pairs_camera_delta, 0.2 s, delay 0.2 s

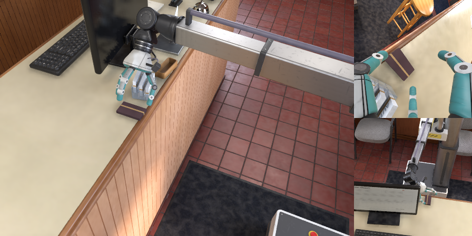R -154 -70 959, -29 95 15, -93 -24 -27, 117, tips 0 -67 147, 58 33 147, -58 33 147. Camera 733, 5 -68 -73

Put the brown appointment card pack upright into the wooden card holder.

position x=-1 y=+9 z=+9 rotation rx=-0.5 ry=-0.2 rz=+0.2 grip=-1 thumb thumb_x=+0 thumb_y=+0 thumb_z=+0 index index_x=+0 index_y=+0 index_z=+0 middle middle_x=+0 middle_y=+0 middle_z=+0
